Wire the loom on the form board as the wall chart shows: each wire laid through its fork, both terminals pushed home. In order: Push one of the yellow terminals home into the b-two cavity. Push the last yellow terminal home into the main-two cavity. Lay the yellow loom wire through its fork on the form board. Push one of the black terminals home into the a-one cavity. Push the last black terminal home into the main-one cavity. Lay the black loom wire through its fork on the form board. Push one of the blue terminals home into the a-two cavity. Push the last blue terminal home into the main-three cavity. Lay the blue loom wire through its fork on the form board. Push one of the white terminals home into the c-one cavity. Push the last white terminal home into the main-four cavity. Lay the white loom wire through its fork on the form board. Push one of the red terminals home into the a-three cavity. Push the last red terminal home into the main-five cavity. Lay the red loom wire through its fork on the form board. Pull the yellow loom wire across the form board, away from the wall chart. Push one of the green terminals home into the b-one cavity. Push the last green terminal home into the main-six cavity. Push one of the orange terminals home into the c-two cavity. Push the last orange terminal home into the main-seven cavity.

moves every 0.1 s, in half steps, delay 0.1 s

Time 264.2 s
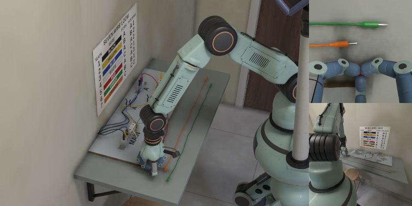C538 R502815550500600500421500438005t500491631i509503631m489507631e550683571

R514492510494550487500
R503494515492570481500
R500494517490578478500
R497494517491578477500
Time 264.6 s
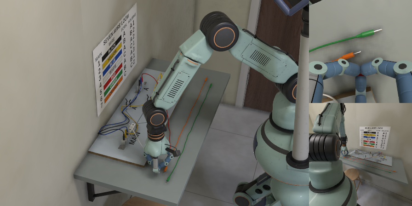C538 R507813552508599494405506470005t500491631i509503631m489507631e551682574

R496494515494578475500
R496494515497578471500
R497496517497576468500
R495498518500572468500
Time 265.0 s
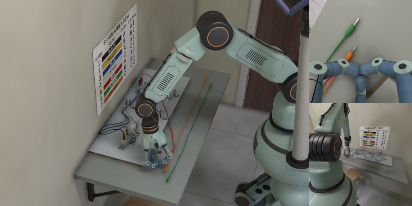C538 R506812555520596481407525528005t500491631i509503631m489507631e548685580

R494500516501562473500
R492506513500548478500
R485516510499526488500
R483518507500508497500
